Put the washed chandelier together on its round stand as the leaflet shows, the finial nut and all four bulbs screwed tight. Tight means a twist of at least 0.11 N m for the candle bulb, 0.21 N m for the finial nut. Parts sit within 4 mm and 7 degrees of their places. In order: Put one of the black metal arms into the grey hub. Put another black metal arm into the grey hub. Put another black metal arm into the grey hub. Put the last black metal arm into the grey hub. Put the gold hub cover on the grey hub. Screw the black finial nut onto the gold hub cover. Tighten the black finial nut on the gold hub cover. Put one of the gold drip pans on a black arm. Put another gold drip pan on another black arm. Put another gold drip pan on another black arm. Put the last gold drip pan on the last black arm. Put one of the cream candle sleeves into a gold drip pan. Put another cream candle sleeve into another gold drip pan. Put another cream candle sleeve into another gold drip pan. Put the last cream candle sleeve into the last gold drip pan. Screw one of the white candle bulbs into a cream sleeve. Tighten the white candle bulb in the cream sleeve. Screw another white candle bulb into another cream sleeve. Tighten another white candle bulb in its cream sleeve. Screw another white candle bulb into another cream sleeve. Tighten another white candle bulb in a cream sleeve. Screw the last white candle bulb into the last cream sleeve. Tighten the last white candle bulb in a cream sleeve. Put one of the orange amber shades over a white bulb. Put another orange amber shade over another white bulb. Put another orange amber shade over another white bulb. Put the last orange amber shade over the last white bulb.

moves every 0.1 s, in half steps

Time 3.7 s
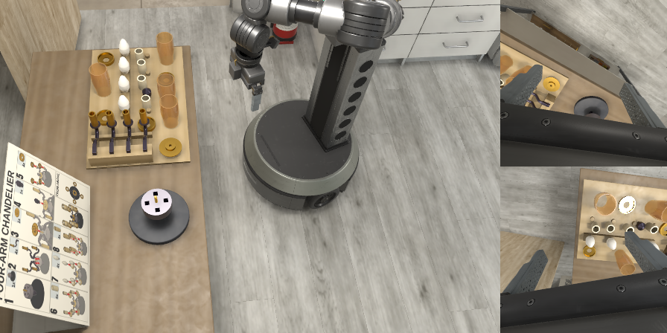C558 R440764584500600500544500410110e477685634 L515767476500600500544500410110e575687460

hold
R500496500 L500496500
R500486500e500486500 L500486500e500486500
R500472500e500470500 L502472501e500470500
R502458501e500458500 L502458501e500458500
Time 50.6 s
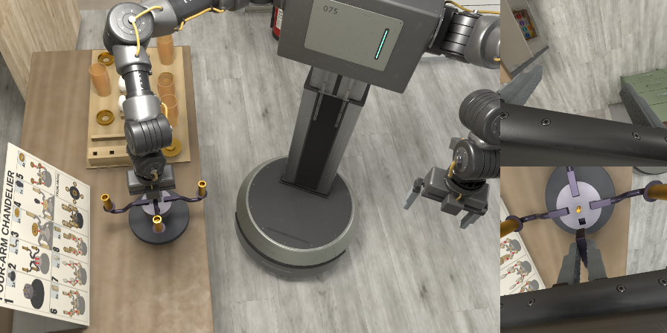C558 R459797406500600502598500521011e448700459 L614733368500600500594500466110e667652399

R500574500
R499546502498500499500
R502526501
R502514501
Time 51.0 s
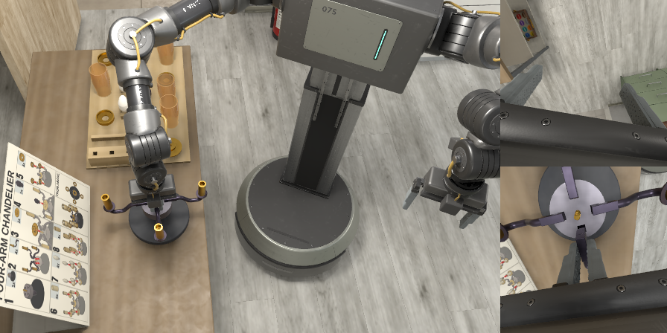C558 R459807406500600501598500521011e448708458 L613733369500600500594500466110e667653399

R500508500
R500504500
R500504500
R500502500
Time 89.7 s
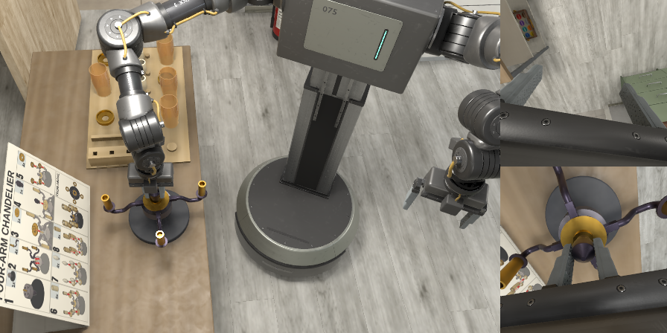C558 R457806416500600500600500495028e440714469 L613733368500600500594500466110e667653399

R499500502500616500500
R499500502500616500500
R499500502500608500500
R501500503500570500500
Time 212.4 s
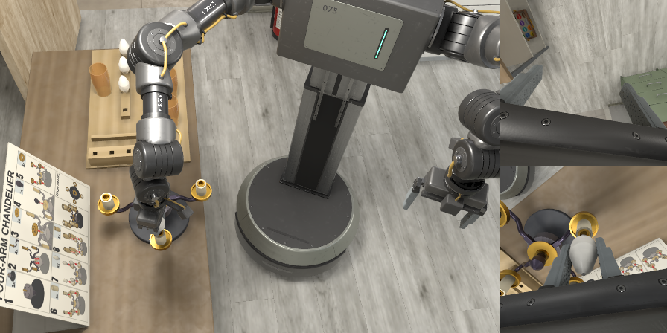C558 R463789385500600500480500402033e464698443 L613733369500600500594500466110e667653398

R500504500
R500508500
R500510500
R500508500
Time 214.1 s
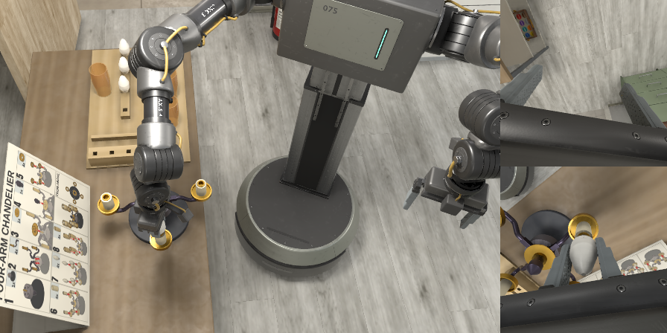C558 R463792385500600500480500402033e464700443 L613733368500600500594500466110e667653398

R499500502500544500505
R499500502500590500500
R499500502500612500500
R499500502500614500500e497512501
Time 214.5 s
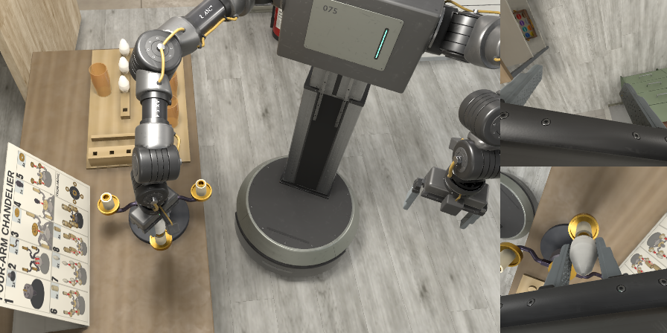C558 R463792385500600500428500431034e464703443 L613733368500600500594500466110e667653398

R499500502500614500500e498502499
R501500503500616500500e497498501
R501500503500614500500e497500501
R501500503500612500500e499502502
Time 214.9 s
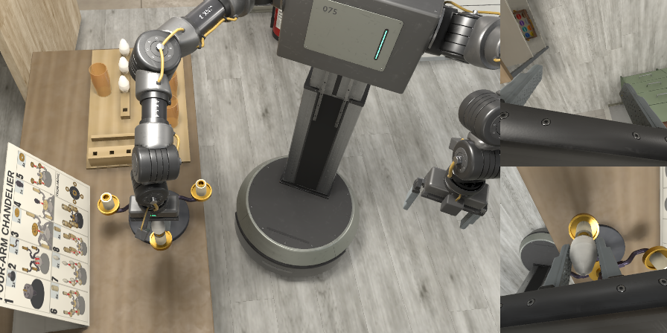C558 R463792385500600500400500506034e463704443 L613733368500600500594500466110e667653399

R499502502500614500500e500502500
R499502502500614500500e501500498
R501500503502614501500e503496499 Le500500500
R501500503502614501500
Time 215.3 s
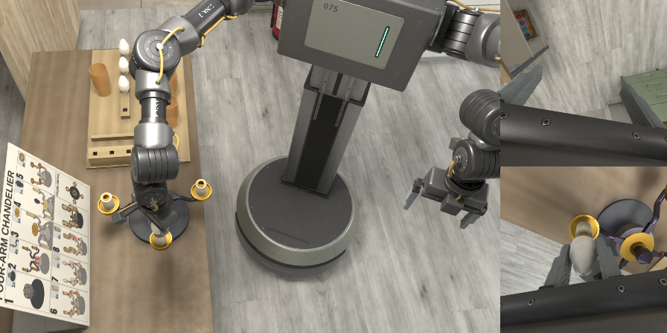C558 R463792385500600500435500576034e463703443 L613733368500600500594500466110e667652398

R501500503502616501500e502502496
R499500502500616500500e500494500
R499500502500614500500
R499500502502614501500e504504495
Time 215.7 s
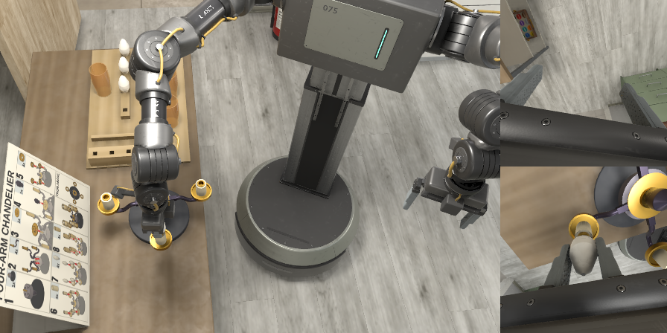C558 R463792385500600499512501599034e463704443 L613733368500600500594500466110e667652398

R499500502502614501500e502496495
R499500502500614500500e503498497
R501500503500614500500e501500498 Le501500498
R500500500500614500500e503496497
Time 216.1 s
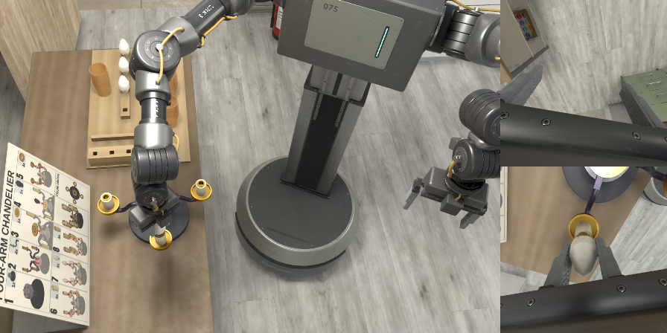C558 R463793385500600500580500560034e463704443 L613733369500600500594500466110e667652398

R500502500500612500500
R499500502500614500500e499504502
R499500502500616500500e502498501
R499500502500614500500e500498500
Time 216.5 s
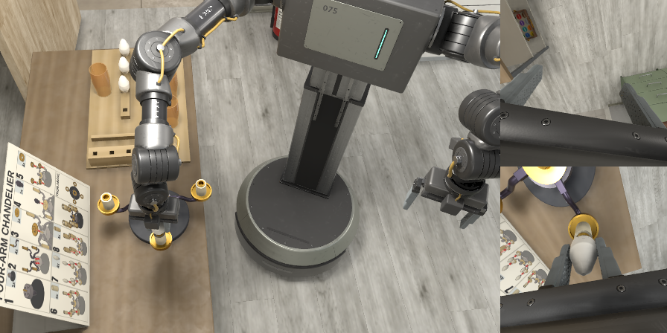C558 R463793385500600500599500483033e464704443 L613733368500600500594500466110e667653398

R499500502500614500500e498500499
R499500502500614500500
R499500502500616500500
R499502502500608500500
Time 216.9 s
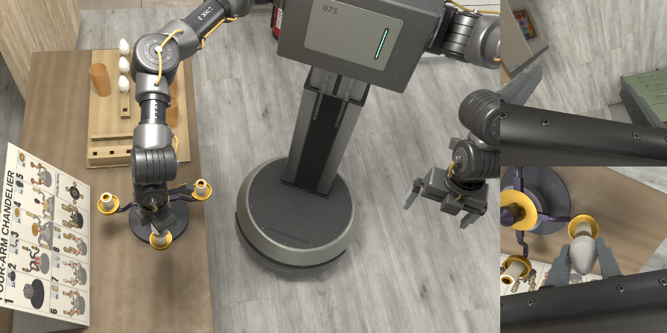C558 R463793385500600500555500417034e463706443 L613733368500600500594500466110e667653398

R499500502500568500500
R499500502500528500500
hold
hold
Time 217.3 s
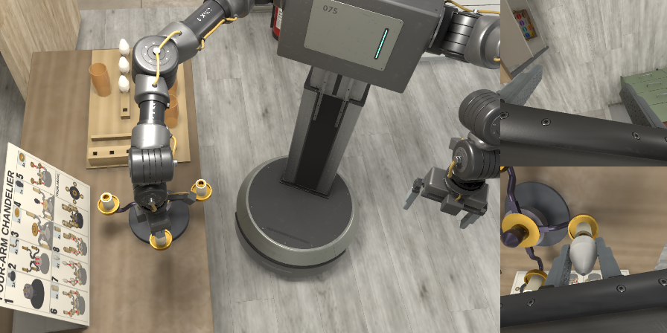C558 R463793385500600500536500407033e463708443 L613733368500600500594500466110e667653398

R500500500500496500510
R500500500500484500500
R500500500500448500500e502484496
R500500500500410500500
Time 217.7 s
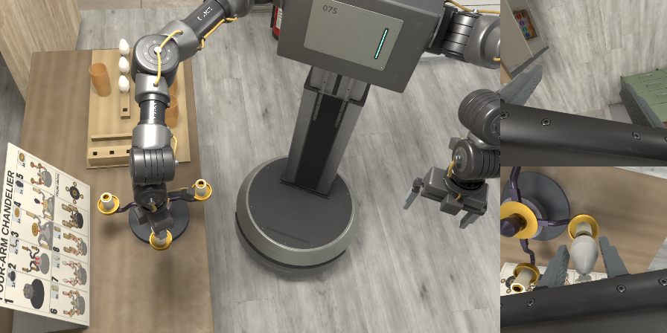C558 R463793385500600500558500418043e463707443 L613733369500600500594500466110e667653398

R502500501500388500500
R502500501500382500500
R500498500499384502500
R500498500499384502500e505472498
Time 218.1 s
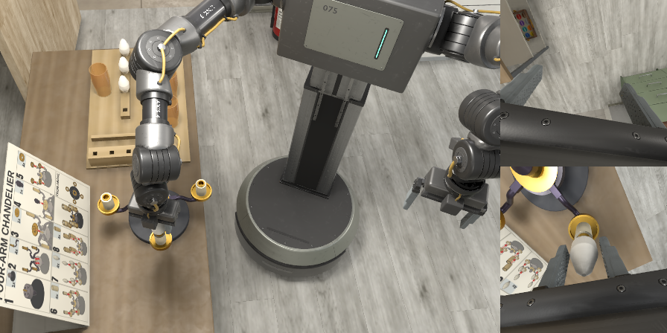C558 R463793385500600500599500487043e464703443 L613733368500600500594500466110e667653398

R500500500500384500500
R500500500500382500500
R502500501500382500500e503488499
R500498500500384500500e503496499
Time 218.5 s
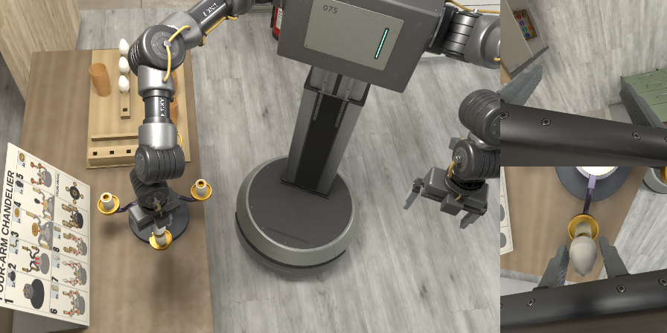C558 R463793385500600500576500565043e465698442 L613733369500600500594500466110e667653398

R500500500500384500500e500502500
R497500501500384500500e500504500
R499500502499384502500
R500500500499384502500e500496500
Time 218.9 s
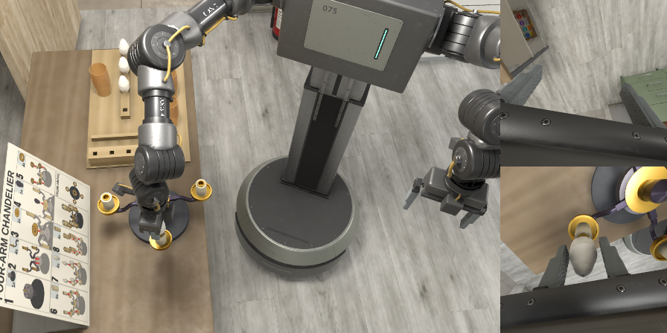C558 R463793385500600500502500600043e465698442 L613733368500600500594500466110e667653398

R502500501500384500500e500500500
R500500500500384500500e500504500
R500500500500384500500e500500500
R500498500500382500500e500496500
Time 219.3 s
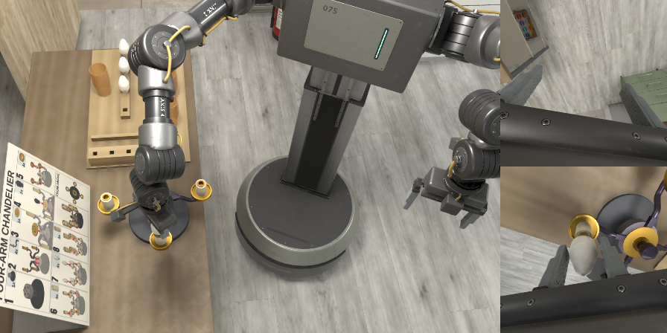C558 R463793385500600500428500569043e465698442 L613733368500600500594500466110e667653398

R500500500500384500500e497502501
R500498500500384500500e497504501
R500500500500384500500e498504499
R500500500500384500500e498498499
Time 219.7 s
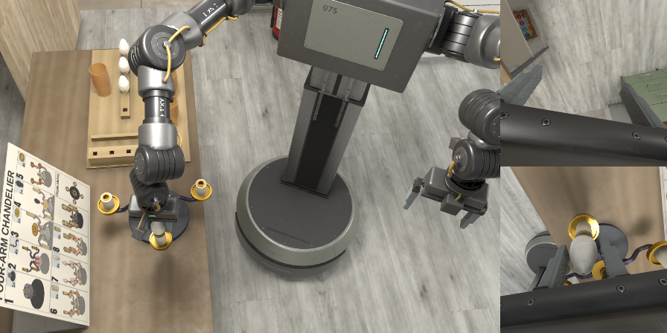C558 R463793385500600500400500493043e465699442 L613732369500600500594500466110e667653398

R500500500500384500500e497498501
R502500501500384500500e500502500
R500498500500384500500e500500500
R500500500500382500500
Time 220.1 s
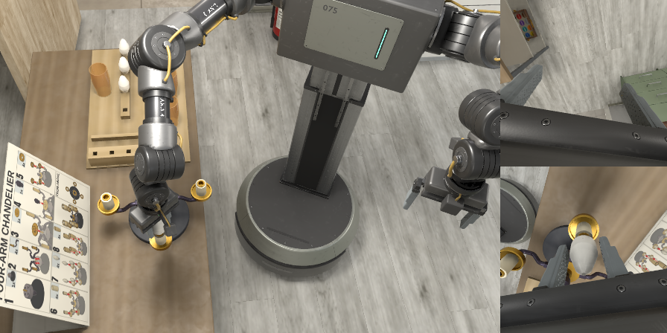C558 R463793385500600500438500422043e465698442 L613733368500600500594500466110e667652398

R499502502500384500500
R500498500500392500485
R500498500500434500500
R500500500500488500500
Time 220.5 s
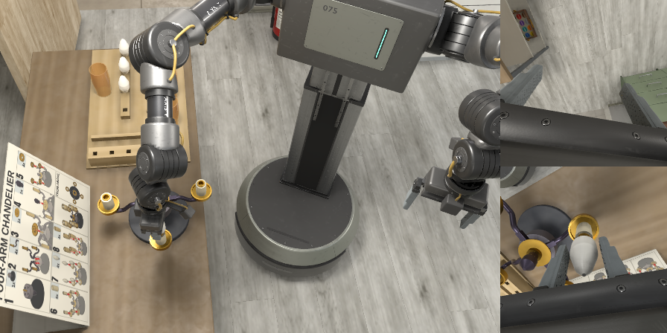C558 R463793385500600500493500400036e467695442 L613733368500600500594500466110e667653398

R500500500500548500500
R499500502500590500500
R499500502500612500500
R499500502500616500500
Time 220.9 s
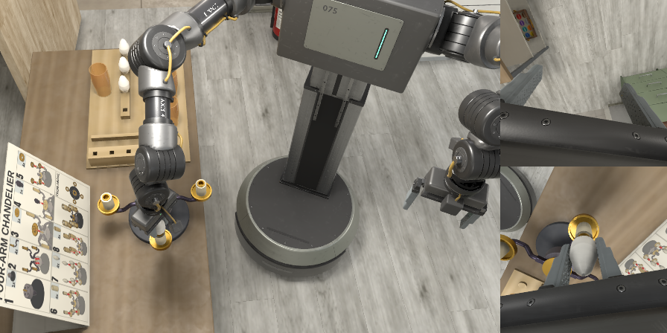C558 R463793385500600500436500423034e465698442 L613733368500600500594500466110e667653398

R500500500500616500500
R500500500500614500500
R500500500500614500500
R499500502499614502500
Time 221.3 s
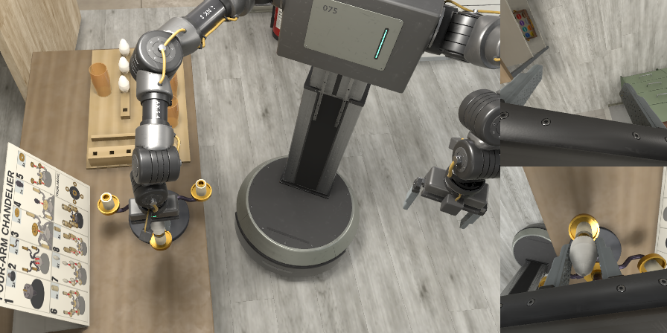C558 R463793385500600500400500495034e464703443 L613733368500600500594500466110e667653398

R499500502499616502500e495506502
R499500502500616500500
R499500502500614500500e503498497
R500500500502614501500e503496497 Le500498500
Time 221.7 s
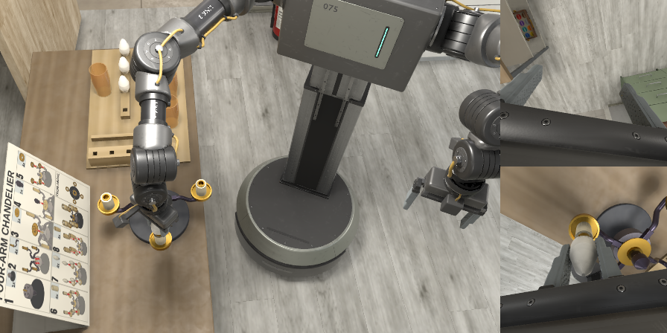C558 R463793385500600499428501570034e463705443 L613732368500600500594500466110e667652398

R502500501502614501500e506494496
R502500501502616501500e503502497
R501500503500616500500e497500503
R499500502500616500500e500498500
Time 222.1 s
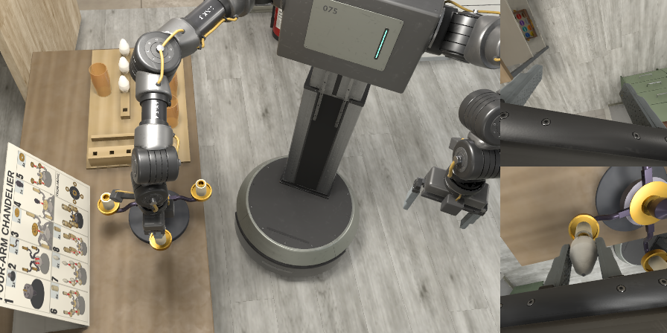C558 R463793385500600499503501600034e463704443 L613732368500600500594500466110e667652399

R499500502500616500500e500500500
R501500503502616501500e503504497
R502500501502616501500e506502496
R502500501500616500500e501500498
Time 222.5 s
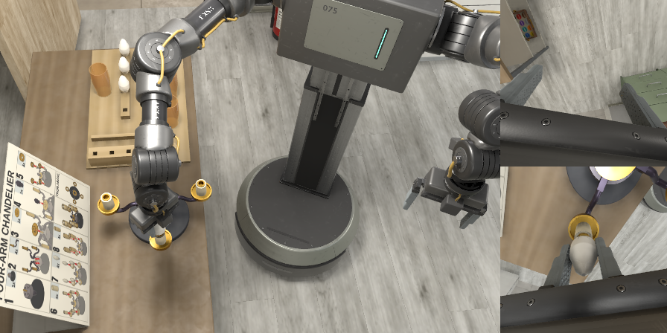C558 R463793385500600500576500565034e464705443 L613733368500600500594500466110e667653398

R499500502500614500500e502496501
R499500502500614500500
R499500502500616500500e498502499
R499500502500616500500e498498499
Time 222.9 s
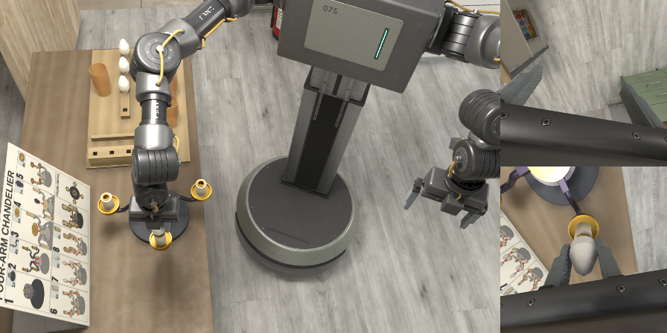C558 R463793385500600500599500489034e463705443 L613732368500600500594500466110e667652398

R500500500500616500500
R500500500500616500500e500514500
R500500500500616500500
R499500502500608500500
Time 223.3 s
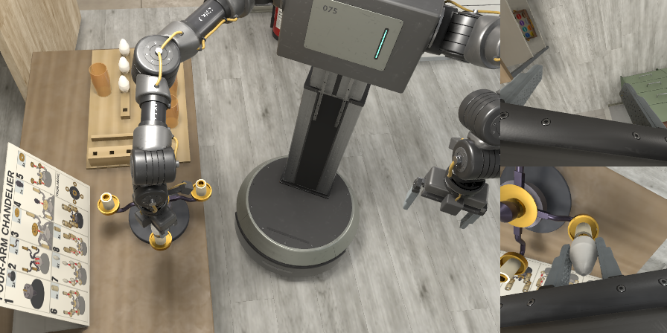C558 R463793385500600500560500420034e464707443 L613733368500600500594500466110e667653398

R499500502500570500500
R499500502500528500500
hold
hold
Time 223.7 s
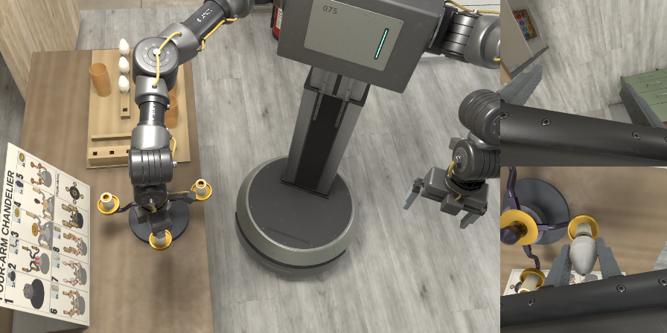C558 R463793385500600500541500409034e463709443 L613733368500600500594500466110e667653398

R500500500500496500510
R500500500500484500500
R502500501500448500500e501480498
R502500501500412500500
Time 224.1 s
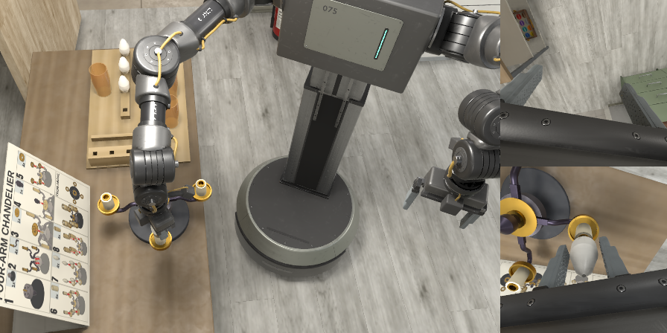C558 R463794385500600500562500422044e463708443 L613733368500600500594500466110e667653398

R500498500500390500500e502468495
R500498500500386500500
R500500500500386500500
R500500500500388500500
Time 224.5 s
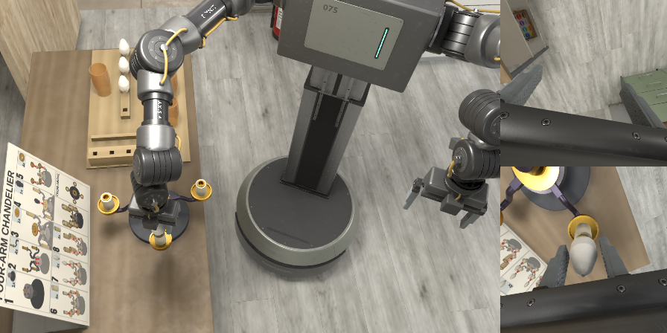C558 R463794385500600500600500491044e464702443 L613733369500600500594500466110e667652398

R500500500500386500500
R500498500499386502500
R499500502499386502500e499490502
R499498502500386500500e497498503
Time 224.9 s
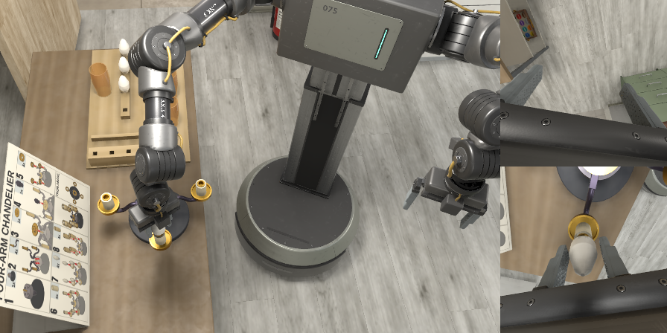C558 R463794385500600500575500566044e465699442 L613733368500600500594500466110e667653398

R500500500500388500500
R500498500500386500500e500500500
R500500500500386500500
R500500500500386500500e500506500
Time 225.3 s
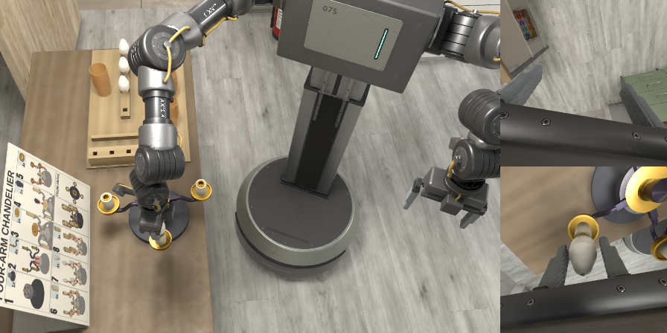C558 R463793385500600500503500600044e465699442 L613733368500600500594500466110e667653399

R500500500500386500500
R501500503500386500500e497502501
R500500500499386502500e500502500
R500500500500386500500e498504499
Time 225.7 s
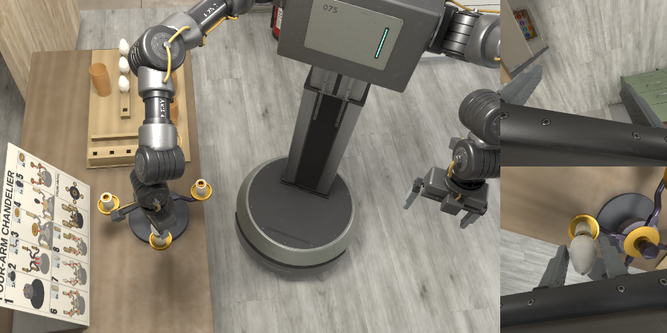C558 R463794385500600500429500571044e465699442 L613733369500600500594500466110e667652398

R500500500500386500500
R500498500500386500500e500498500
R500500500500386500500e500504500
R500500500500386500500e500502500
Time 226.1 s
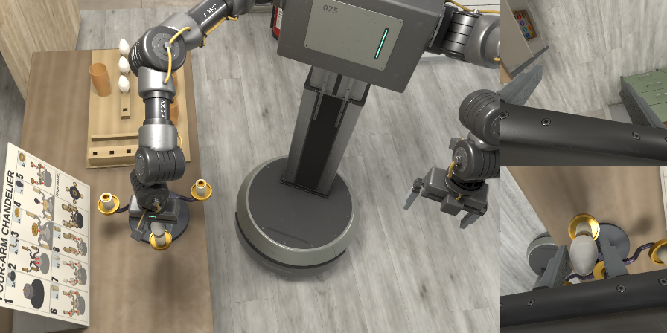C558 R463794385500600500400500497044e465699442 L613733368500600500594500466110e667653398

R500498500500386500500e500498500
R500500500500386500500e500500500
R500500500500386500500e500504500
R500500500500386500500e497498501
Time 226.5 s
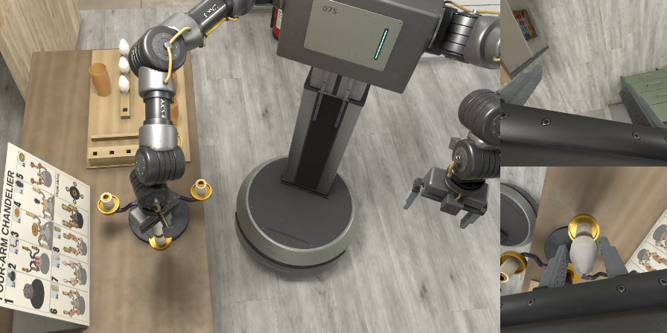C558 R463793385500600500434500425044e465699442 L613732368500600500594500466110e667653399

R500500500500388500500e497494501
R501500503500396500485
R502498501500434500500
R500500500500486500500
